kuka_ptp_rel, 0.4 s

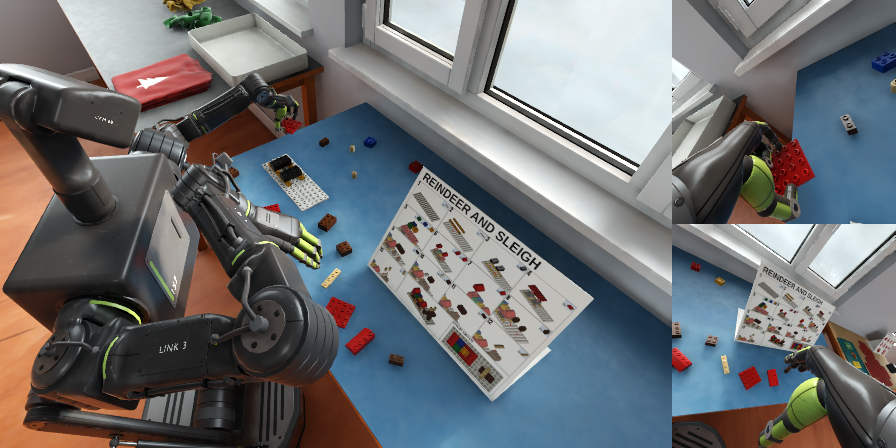R joints 114 12 -81 133 85 -103 119, 294 12 258, 0 0 -100, 100 0 0, 96, tips 15 -12 123, 21 106 124, 4 106 125, -13 107 122, -28 104 102. L joints -32 53 53 93 40 -71 32, 276 715 61, 2 2 -100, -53 -85 -3, 36, tips 16 -13 111, 16 -82 113, 6 -45 63, -11 -43 56, -22 -42 51. Torso joints 328. Base. Camera 373 -456 875, 3 66 -75, 100 -7 -2

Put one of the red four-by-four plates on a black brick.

L: PTP_REL {A1 -7.55, A2 -7.20, A3 5.65, A4 14.32, A5 8.04, A6 -0.15, A7 -10.67}
L: GRIP(20.6)
